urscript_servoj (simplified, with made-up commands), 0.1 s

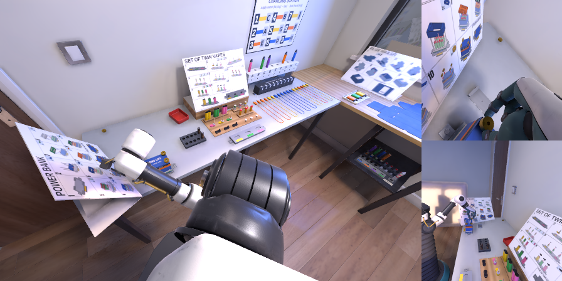R joints 7 13 123 -4 -95 25, 434 -316 102, 0 -1 -100, 91 -41 1, 6, tips 10 31 125, 19 60 125, 7 45 71, -10 42 63, -22 40 57. Torso joints 348. Base. Head -69 47. Camera 37 -78 647, 22 -63 -74, -93 -36 3
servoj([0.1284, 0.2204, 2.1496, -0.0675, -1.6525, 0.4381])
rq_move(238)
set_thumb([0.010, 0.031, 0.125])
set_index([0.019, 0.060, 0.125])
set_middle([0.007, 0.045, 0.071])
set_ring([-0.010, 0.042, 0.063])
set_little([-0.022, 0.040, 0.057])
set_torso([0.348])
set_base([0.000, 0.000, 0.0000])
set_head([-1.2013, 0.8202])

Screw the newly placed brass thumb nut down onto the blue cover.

servoj([0.1287, 0.2195, 2.1490, -0.0685, -1.6529, 0.4380])
rq_move(255)
set_thumb([0.020, 0.047, 0.119])
set_index([0.017, 0.046, 0.120])
set_middle([0.007, 0.044, 0.070])
set_base([0.000, 0.000, 0.0001])
